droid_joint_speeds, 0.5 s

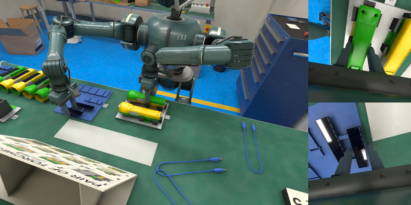R joints 105 56 -111 92 -81 82 -55, 489 -326 26, -1 1 -100, 100 -3 -1, 36. L joints 111 11 -103 113 -74 75 8, 322 -20 60, 0 1 -100, 100 2 0, 36. Torso joints 259. Base. Camera 895 145 571, -72 -17 -67, -29 96 6

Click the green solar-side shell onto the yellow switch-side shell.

[0.00, 0.00, 0.00, 0.00, 0.00, 0.00, 0.00, 0.79, 0.00, 0.00, 0.00, 0.00, 0.00, 0.00, 0.00, 0.54, 0.001, 0.000, 0.000, 0.000]
